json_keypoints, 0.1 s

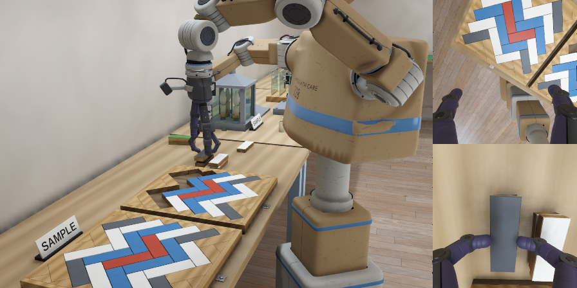R 259 -588 39, 0 0 -100, -81 59 0, 33, tips 0 -26 130, 0 23 130. L 442 166 330, 0 0 -100, 0 -100 0, 126, tips 0 75 146, 0 -74 147. Base. Camera 665 1171 638, -24 -92 -30, -97 25 -1
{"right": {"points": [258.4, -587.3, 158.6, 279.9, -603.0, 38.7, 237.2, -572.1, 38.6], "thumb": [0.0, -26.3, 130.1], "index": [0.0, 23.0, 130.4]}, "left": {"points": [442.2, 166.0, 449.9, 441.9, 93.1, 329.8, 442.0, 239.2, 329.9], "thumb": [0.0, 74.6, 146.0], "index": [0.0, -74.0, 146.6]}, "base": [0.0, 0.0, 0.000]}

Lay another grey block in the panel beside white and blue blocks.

{"right": {"points": [267.0, -572.0, 180.7, 282.6, -582.5, 60.8, 251.4, -561.6, 60.7], "thumb": [0.0, -21.3, 128.0], "index": [0.0, 16.0, 127.4]}, "left": {"points": [441.8, 166.3, 449.9, 441.7, 93.4, 329.9, 441.8, 239.5, 330.0]}}
